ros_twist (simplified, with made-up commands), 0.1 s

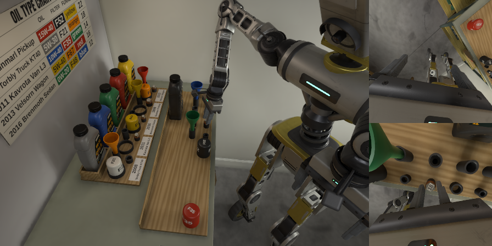R 191 -371 59, 17 -3 -99, -24 -97 -1, 30. L 333 216 354, 0 0 -100, 0 -100 0, 110. Base. Camera 690 278 812, -36 -62 -69, -86 50 0

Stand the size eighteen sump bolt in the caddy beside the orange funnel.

right_twist: {linear: {x: -0.006, y: -0.004, z: -0.018}, angular: {x: 0.00, y: -0.01, z: 0.52}}
right_gripper: {position: 0.037}
left_twist: {linear: {x: 0.000, y: 0.000, z: 0.000}, angular: {x: 0.00, y: 0.00, z: 0.00}}
left_gripper: {position: 0.110}
cmd_vel: {linear: {x: 0.000, y: 0.000}, angular: {z: 0.00}}
